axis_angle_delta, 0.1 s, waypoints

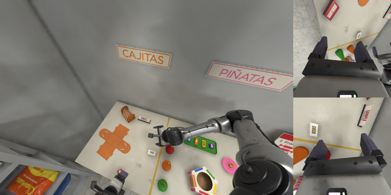R 369 -276 163, 54 9 -84, 76 -48 43, 94. L 321 41 147, 21 -45 -87, 32 -81 49, 76. Base. Camera 219 -50 861, 49 -42 -76, -65 -76 0

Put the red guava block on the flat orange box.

right position: 2.5 4.4 -1.0; rotation: 0.52 0.28 -0.81 7.3; gripper: 8.8
left position: 1.4 0.1 -1.0; rotation: 0.62 -0.53 -0.58 8.4; gripper: 4.4
base: 0.0 0.0 0.0
